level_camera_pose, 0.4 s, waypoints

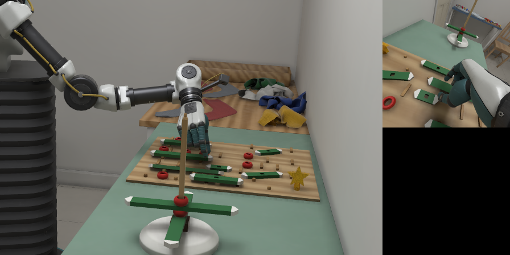R 63 446 1368, 31 94 -14, -17 -9 -98, 19, tips 15 23 124, 15 70 125, 6 44 74, -10 40 66, -22 39 59. Base. Camera 513, 1 27 96, 100 -5 0
R516611592531594486483491402019t500500500i500500500m500500500r500500500l500500500 B500500500

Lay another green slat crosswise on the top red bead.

R503607586529592475484479403018
